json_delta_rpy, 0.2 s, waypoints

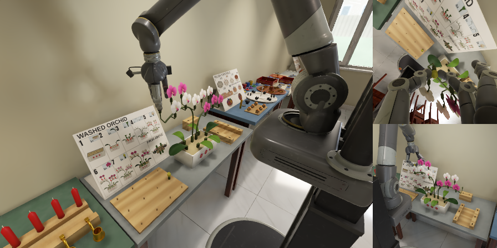R 553 166 357, -3 -10 -99, 72 -69 5, 10, tips 0 -19 175, 30 95 176, 0 15 177, -30 95 176. Base. Camera 24 621 642, 56 -67 -48, -76 -65 3

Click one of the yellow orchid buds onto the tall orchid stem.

{"arm": {"position": {"x": -0.9, "y": 0.0, "z": -6.1}, "grip": 0.00, "thumb": {"thumb_x": 0.0, "thumb_y": 21.6, "thumb_z": -10.1}, "index": {"index_x": 0.0, "index_y": -0.3, "index_z": 0.1}, "middle": {"middle_x": 0.0, "middle_y": -34.4, "middle_z": -18.6}, "ring": {"ring_x": 0.0, "ring_y": -0.2, "ring_z": 0.1}}, "base": {"forward": 0.0, "left": 0.1, "turn_left": 0.0}}
